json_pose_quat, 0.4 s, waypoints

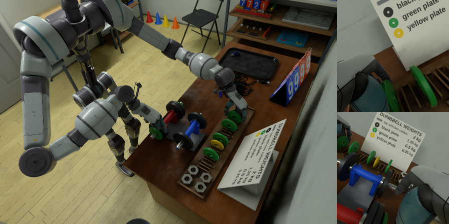R 473 -53 179, 1 13 -99, 100 -3 1, 71, tips 22 -5 154, 21 120 155, 9 54 90. L 776 302 61, 0 -14 -99, -100 1 0, 57, tips 21 -4 154, 22 -109 155, 9 -55 79. Base. Camera 990 -549 1090, -42 50 -75, 82 56 -9
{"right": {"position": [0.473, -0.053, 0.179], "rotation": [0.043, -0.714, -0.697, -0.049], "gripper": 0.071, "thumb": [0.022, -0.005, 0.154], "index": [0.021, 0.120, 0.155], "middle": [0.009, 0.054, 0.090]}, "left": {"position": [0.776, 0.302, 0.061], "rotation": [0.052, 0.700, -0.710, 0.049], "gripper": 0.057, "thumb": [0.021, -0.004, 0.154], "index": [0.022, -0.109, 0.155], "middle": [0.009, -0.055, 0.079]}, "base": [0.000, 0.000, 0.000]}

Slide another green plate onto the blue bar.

{"right": {"position": [0.564, -0.038, 0.223], "rotation": [0.045, -0.714, -0.697, -0.048], "gripper": 0.073, "index": [0.021, 0.121, 0.155], "middle": [0.009, 0.054, 0.092]}, "left": {"position": [0.772, 0.300, 0.106], "gripper": 0.042, "thumb": [0.023, -0.046, 0.149], "index": [0.026, -0.067, 0.149]}}
